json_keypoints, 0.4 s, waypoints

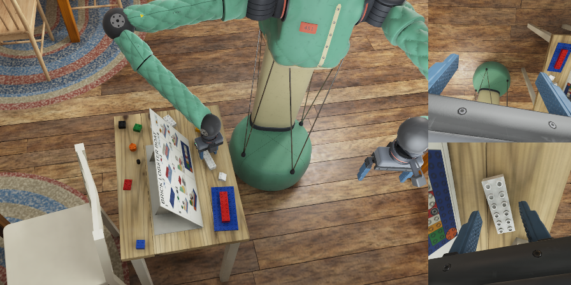R 497 -412 52, 0 0 -100, -46 89 0, 53. L 836 77 524, 0 0 -100, 0 -100 0, 110. Base. Camera 1369 -427 1467, -55 2 -84, -3 100 5
{"right": {"points": [496.8, -412.2, 171.5, 513.6, -444.8, 51.5, 480.1, -379.5, 51.5]}, "left": {"points": [836.6, 76.4, 644.1, 836.4, 11.7, 524.0, 836.4, 141.7, 524.3]}, "base": [0.0, 0.0, 0.000]}

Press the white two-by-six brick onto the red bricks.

{"right": {"points": [497.4, -411.6, 167.3, 514.2, -444.1, 47.2, 480.7, -378.9, 47.3]}, "left": {"points": [836.6, 76.4, 644.0, 836.5, 11.6, 523.9, 836.4, 141.6, 524.1]}}
